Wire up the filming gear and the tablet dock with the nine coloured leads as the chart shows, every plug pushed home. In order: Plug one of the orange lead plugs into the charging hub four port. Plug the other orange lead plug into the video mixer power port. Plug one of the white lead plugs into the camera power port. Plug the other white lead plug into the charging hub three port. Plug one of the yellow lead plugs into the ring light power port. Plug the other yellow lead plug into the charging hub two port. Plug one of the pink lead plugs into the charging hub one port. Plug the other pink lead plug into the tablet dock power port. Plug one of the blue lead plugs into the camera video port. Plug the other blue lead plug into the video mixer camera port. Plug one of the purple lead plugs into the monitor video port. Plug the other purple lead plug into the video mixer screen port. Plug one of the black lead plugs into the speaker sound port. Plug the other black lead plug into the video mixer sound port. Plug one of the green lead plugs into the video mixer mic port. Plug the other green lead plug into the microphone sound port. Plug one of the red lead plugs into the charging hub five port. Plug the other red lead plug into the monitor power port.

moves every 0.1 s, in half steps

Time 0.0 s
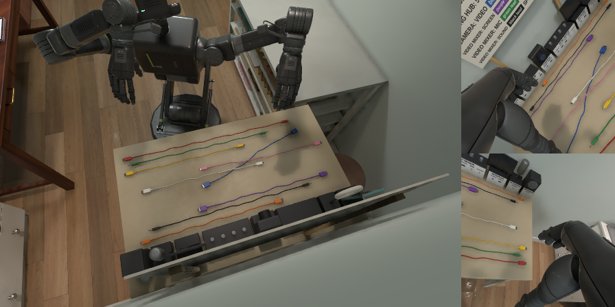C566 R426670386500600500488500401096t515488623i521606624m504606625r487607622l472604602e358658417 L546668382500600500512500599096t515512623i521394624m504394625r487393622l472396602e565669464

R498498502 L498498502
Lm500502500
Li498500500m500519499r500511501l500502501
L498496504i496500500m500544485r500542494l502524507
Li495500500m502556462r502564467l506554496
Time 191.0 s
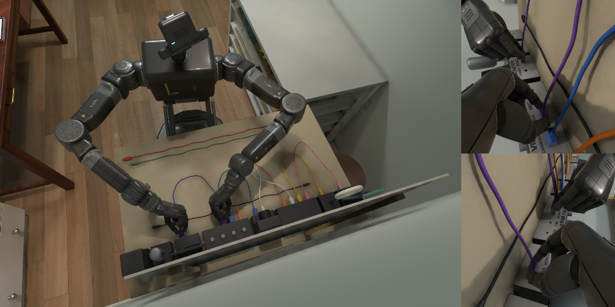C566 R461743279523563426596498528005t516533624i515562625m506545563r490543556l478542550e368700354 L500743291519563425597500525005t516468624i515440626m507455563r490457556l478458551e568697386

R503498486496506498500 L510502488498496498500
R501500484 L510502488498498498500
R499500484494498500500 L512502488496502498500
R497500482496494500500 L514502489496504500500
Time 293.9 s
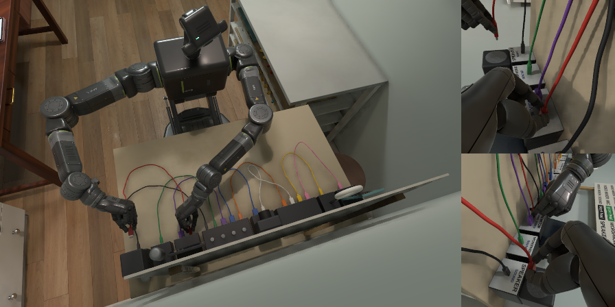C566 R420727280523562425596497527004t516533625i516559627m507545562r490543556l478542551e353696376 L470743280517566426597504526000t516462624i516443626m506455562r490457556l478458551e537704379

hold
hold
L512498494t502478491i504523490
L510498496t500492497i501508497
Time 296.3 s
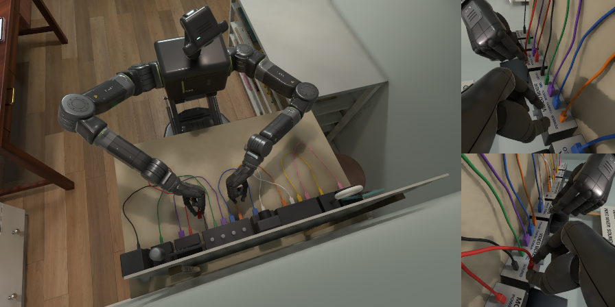C566 R481731295523562425596497527004t516533625i516559627m507545562r490543556l478542551e387668360 L518731306518564425597503525005t515468624i515438626m506456574r490460566l479461559e585700405

R601496532t500512496i502487496e644418508 L603494536e551498566
R597498530500502500500i502488496e618460505 L597498534e543504564
R597500530e604482502 L595496532
R601500530t501511497i501488496e606488506 L601494532500498498500
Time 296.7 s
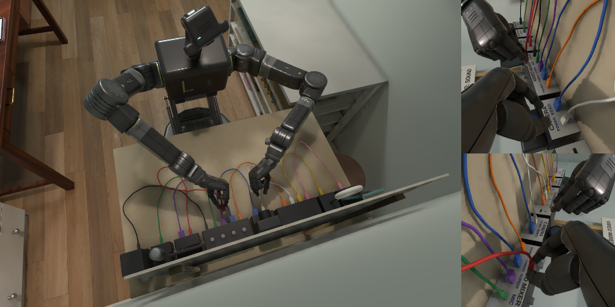C566 R500731300522563425596497527004t515534624i516559627m507545562r490543556l478542551e414655362 L537730312518564425597503526005t515468624i515438626m507456574r490460566l479461559e595700420

R601500530e606492512 L605496534
R599502530e601500516 L605494536
R591504526e591508516 L601494534500500498500
R585508521e584516513 L595496534
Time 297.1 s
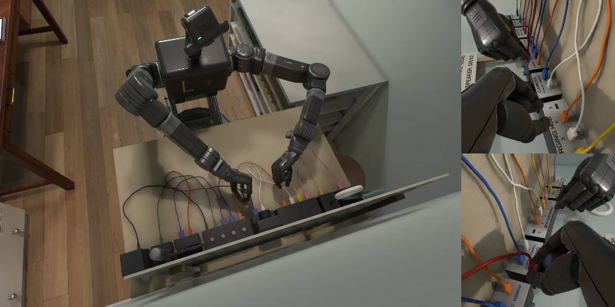C566 R524732307522563425596497527004t515533625i515559626m507545562r490543556l478542551e436654366 L563730320519563425596502526005t515468624i515438626m507456574r490460566l479461559e601703434

R581506517e576522511 L587492531
R579510517t502513496i502487496e574528513 L581492531
R575508515t502512496i502489496e568530513 L579490529500498498500
R572512513500498500500e564534513 L577492531
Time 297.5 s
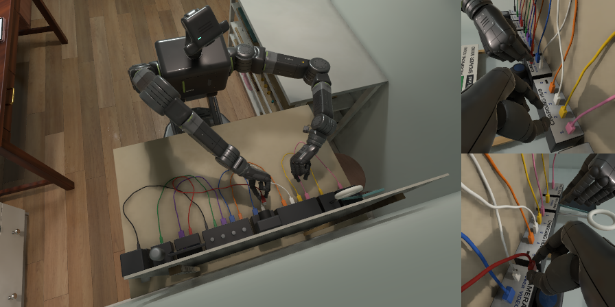C566 R542735310522563426596497527004t515533624i516559626m507545562r490543556l478542551e451659369 L581729327520563425596501527005t515468624i515438626m507456574r490460566l479461559e604704444

R560514510500498498500e550538504 L575492531
R544520506500498498500 L571494529
R528522497500498498500t502512496i502487496 L561492524
R512522492t502511497i502489497 L545492520500500498500
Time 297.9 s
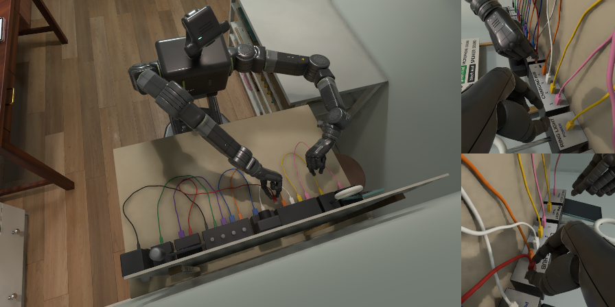C566 R553739311524563426596497528004t515534624i516560626m507545562r490543556l478542551e460666369 L597728333520563425596501527005t515468624i515438626m507456574r490460566l479461559e605705449

R502516490 L529494513
R500508492 L514494507
L504496502
R498498500 L500498502
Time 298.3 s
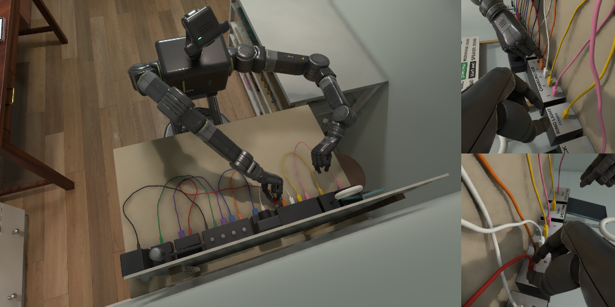C566 R553742309524563426596496528004t515534624i516560627m507545562r490543556l478542551e460669368 L601727334521563425596500527005t515468624i515438626m507456574r490460566l479461559e605705450

hold
hold
hold
R498498500
L496496500
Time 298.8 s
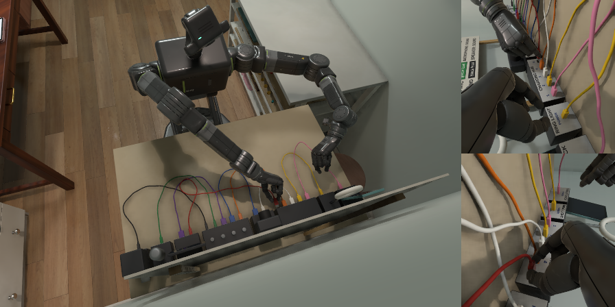C566 R553742309524563426596496528004t515534624i516560627m507545562r490543556l478542551e460669367 L601727334521563425596500527005t515468624i515438626m507456574r490460566l479461559e605705450

L494496500
L494496500
hold
hold
hold
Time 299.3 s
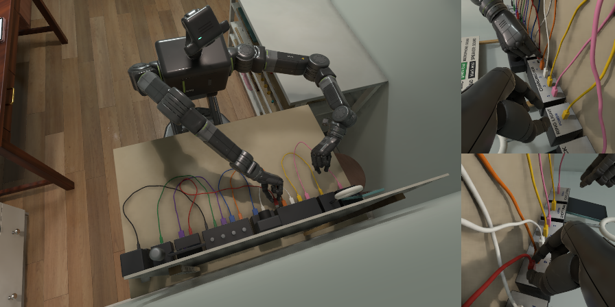C566 R554742309524563426596496528004t515534624i516560627m507545562r490543556l478542551e460670367 L601727334521563425596500527005t515468624i515438626m507456574r490460566l479461559e605705450

R496498500498502496500
R496498498498502492500
R496498498500502492500
R496500494500502494500
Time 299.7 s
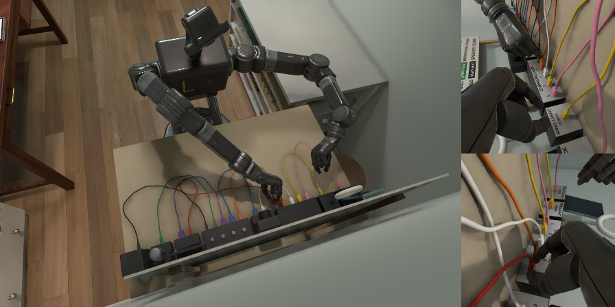C566 R553742308526562426596492527004t515534624i516560627m507545562r490543556l478542551e459670367 L601727334521563425596500527005t515468624i515438626m507456574r490460566l479461559e605705450

R498498494498502496500
R498498492t503511497
R498496494500498498500
R498496494
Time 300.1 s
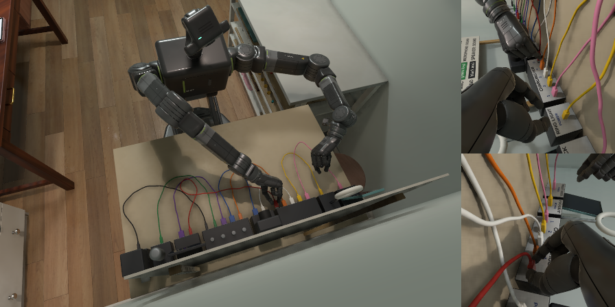C566 R553742306527561425596491527004t517534624i516560627m507545562r490543556l478542551e459672365 L601727334521563425596500527005t515468624i515438626m507456574r490460566l479461559e605705450

R496498494
Rt501512496i501487496
R498496496t501514496i501485495
Rt501516495i502483494
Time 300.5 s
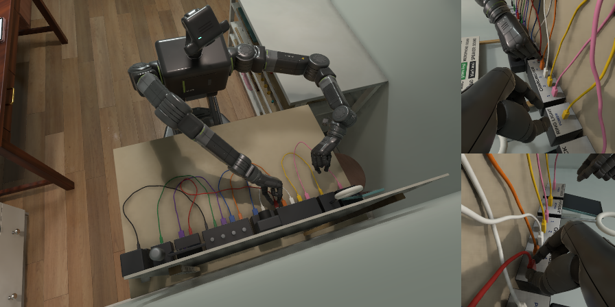C566 R554742306527561426596491528003t517534624i515560626m507545562r490543556l478542551e458673364 L601727334521563425596500527005t515468624i515438626m507456574r490460566l479461559e605705450

R496496496t501517494i503481493
Rt501519493i504479492
R496496494500500500500t502524490i505474489m500500501
R496496488500496504500t502529487i506469486
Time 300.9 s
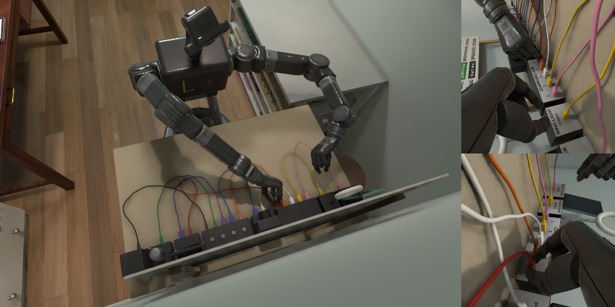C566 R554742306527561426596491528002t517535624i516560626m507545563r490543556l478542551e458673364 L601727334521563425596500527005t515468624i515438626m507456574r490460566l479461559e605705450

R497494482500494506500i505468485
R495494478502492506500
R493494480502494506500
R495496480
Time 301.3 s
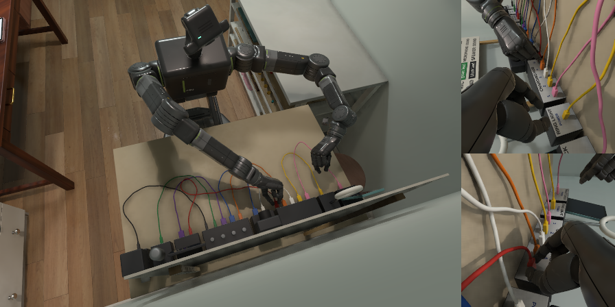C566 R554742305528564429594496533001t519536624i516560627m507545563r490543556l478542551e455676361 L601727334521563425596500527005t515468624i515438626m507456574r490460566l479461559e605705450

R495496480496502502500
R493498480494500500500
R493498480494498498500t499526488i506467484
R491498478498496498500
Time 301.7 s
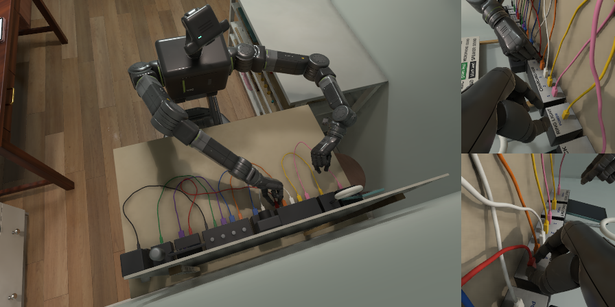C566 R554742305530563428593496535001t519537623i516561627m507545563r490543556l478542551e454678360 L601727334521563425596500527005t515468624i515438626m507456574r490460566l479461559e605705450

R491496478502494500500
R493494478504498500500
R495494478504506500500
R499496480500512500500 L498498500
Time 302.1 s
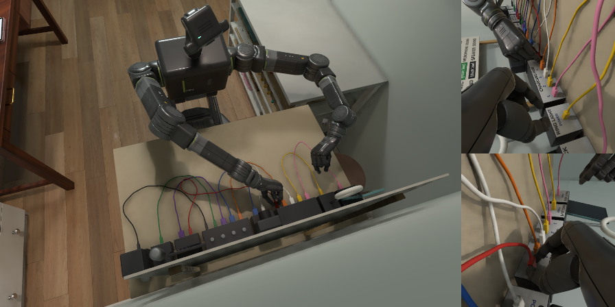C566 R553742304530566431593496537001t519538623i516561627m507545563r490543556l478542551e452680358 L601727334521563425596500527005t515468624i515438626m507456574r490460566l479461559e605705450

R499496482496512500500
R497498482494506498500
R495498484494500498500
hold
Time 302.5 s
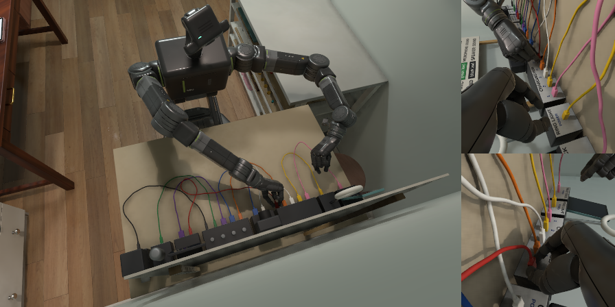C566 R554742303529564429594496534001t519537623i515561627m507545563r490543556l478542551e454679359 L600727334521563425596500527005t515468624i515438626m507456574r490460566l479461559e605705450

hold
hold
R498498494t500514495i503482494
R496498490t500501500i500500501
R498498492t500499500i500501500
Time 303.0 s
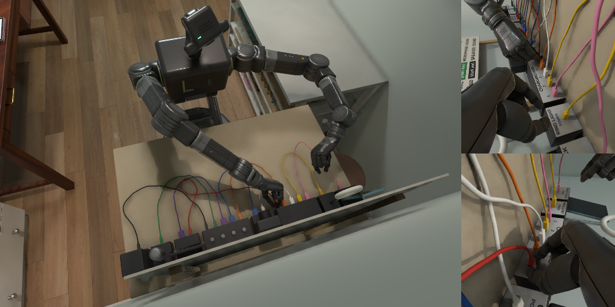C566 R554742303529564428594496534002t519537623i516562627m507545563r490543556l478542551e454678360 L601727334521563425596500527005t515468624i515438626m507456574r490460566l479461559e605705450

R498498496t500499500i500501500
R500498508500502502500t500497500i500500499
R498496512t500497500i500502499
R497496514t498494500i499503498m500498503r500499504l500498503
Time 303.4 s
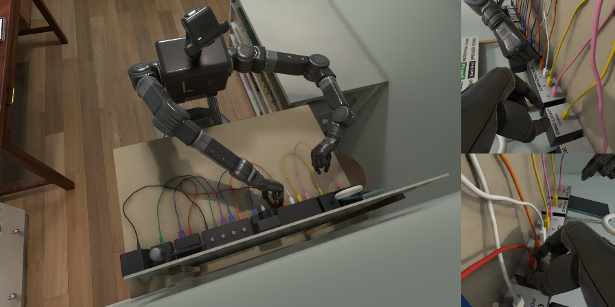C566 R554742303527564428594497533006t519534623i516564627m507545563r490543556l478542551e455677361 L601727334521563425596500527005t515468624i515438626m507456574r490460566l479461559e605705450

R495496514t497494501i499501499m500498505l500499503
R495492514t497497501m499499508r500498507l501498506
R495486514i500498500r500500504l501499503
R493478514t499501500m500500504r500501503
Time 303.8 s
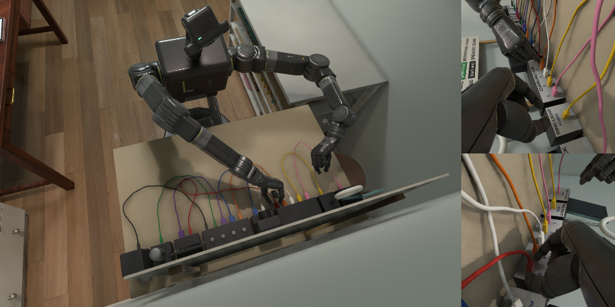C566 R554741306527564428594497533010t516529624i515566626m506543570r490541562l478540556e456674362 L601727334521563425596500527005t515468624i515438626m507456574r490460566l479461559e605705450

R493472516m500500502r500500502l500500502
R489468522m500500502r500500502
R485466529m500500502
R483468535500500498500r500499501l500500502
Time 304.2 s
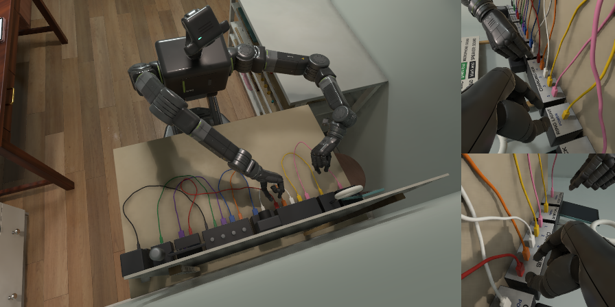C566 R552735310527564428594497533009t516530624i515565626m506543573r490542564l478540558e454666366 L601727334521563425596500527005t515468624i515438626m507456574r490460566l479461559e605705450

R483472535m500501502r500499501
R487480527
R491486520500498500500r500499501
Rl501499501
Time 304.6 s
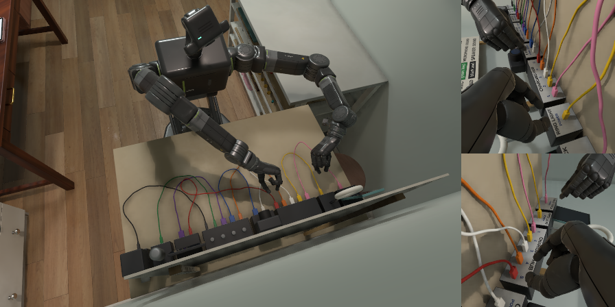C566 R549731316528564428594496533009t516530624i515565626m506544574r490541565l478540559e453659370 L601727334521563425596500527005t515468624i515438626m507456574r490460566l479461559e605705450

R496496502
hold
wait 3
R496498502
hold
